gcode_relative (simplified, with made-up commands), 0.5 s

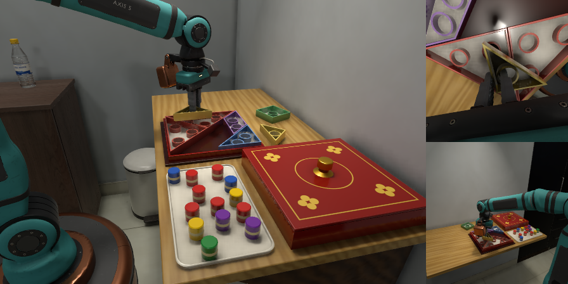R 519 212 69, 0 1 -100, -61 -79 -1, 12. Camera 499 -579 366, 8 88 -46, 100 -10 0

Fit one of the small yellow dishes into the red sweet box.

G91 G1 X-1.6 Y-114.4 Z-1.3 A-0.1 B0.3 C-0.4 S7.9
